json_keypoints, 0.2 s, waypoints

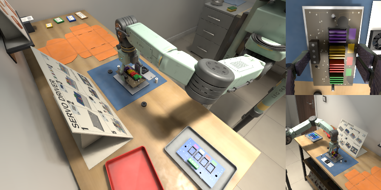R 593 -369 56, 0 0 -100, -100 -7 0, 85. Base. Camera 870 101 564, -38 -50 -78, -80 60 1
{"arm": {"points": [593.4, -368.3, 176.0, 645.5, -364.8, 55.8, 540.4, -372.6, 56.2]}, "base": [0.0, 0.0, 0.000]}

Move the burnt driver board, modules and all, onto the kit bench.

{"arm": {"points": [593.4, -368.4, 196.0, 641.2, -365.1, 75.8, 544.7, -372.3, 76.2]}}
